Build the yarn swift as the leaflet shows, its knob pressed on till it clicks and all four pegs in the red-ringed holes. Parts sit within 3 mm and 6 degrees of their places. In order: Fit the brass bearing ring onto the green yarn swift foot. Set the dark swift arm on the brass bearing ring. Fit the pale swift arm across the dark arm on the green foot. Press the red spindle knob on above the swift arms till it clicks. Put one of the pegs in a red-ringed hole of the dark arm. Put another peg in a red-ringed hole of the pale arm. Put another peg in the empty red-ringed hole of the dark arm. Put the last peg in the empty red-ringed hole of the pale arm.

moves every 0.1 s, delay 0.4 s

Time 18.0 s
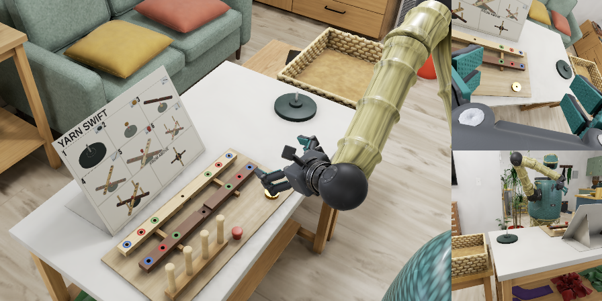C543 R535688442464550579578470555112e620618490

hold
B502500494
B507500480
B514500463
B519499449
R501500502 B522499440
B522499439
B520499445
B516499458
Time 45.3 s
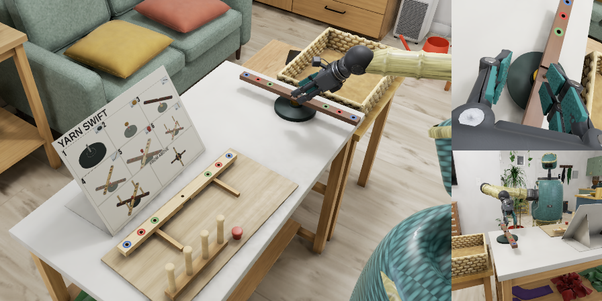C543 R563733568439573530543499590052e710681509

R462502461499483500500
R461502460499482501500
R461503460500482501500
R462502460500482501500e466507513
R462502460499482500500e465509513
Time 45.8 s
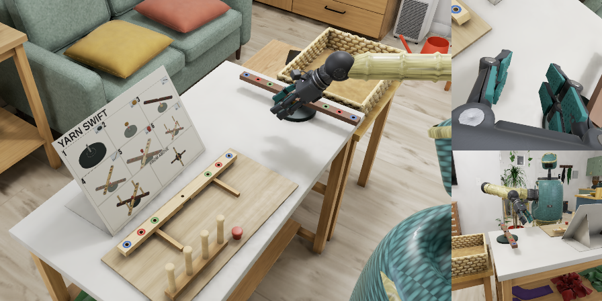C543 R543733547432573509512499599052e697680515

R462502461499482500500
R462502461500483501500
R462502460500483501500
R463501461500483501500
R462502461499482501500
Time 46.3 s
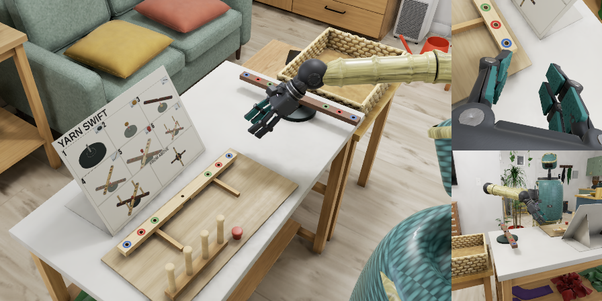C543 R522734526433573486479500598052e678682522

R463503461499482500500
R463503460500483500500
R463502461500483501500
R464503463499484501500
R468505467499486500500
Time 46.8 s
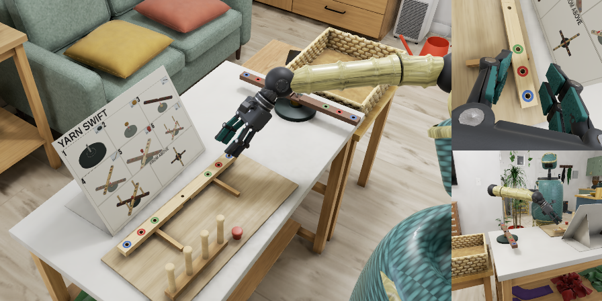C543 R502736505440572464449500586052e654687526

R475505474500489500500
R484506482500492501500
R491505490500496501500
R497503496500498500500
hold
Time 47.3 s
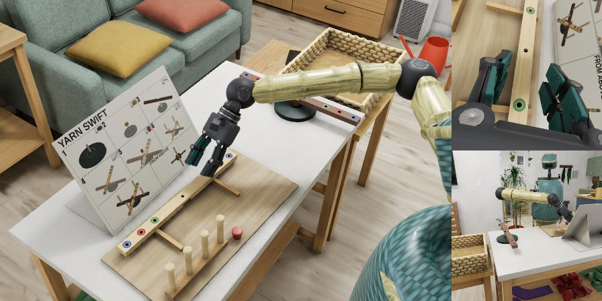C543 R485738487452572449428501569052e633691526

R500499500
hold
R500504500
R500513500
R500520500
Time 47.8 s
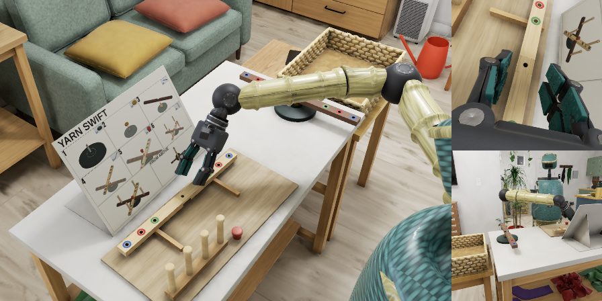C543 R480740482456572446422500563052e625694526

R500523500
R500521499
R500517499
R500510500
R500504500
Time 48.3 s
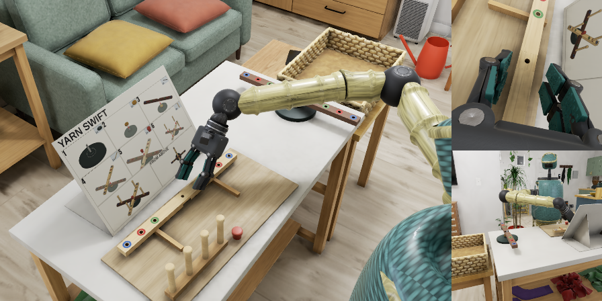C543 R480747482456572446422500563052e625698526

R500501500
hold
hold
R500500500500500500468
hold
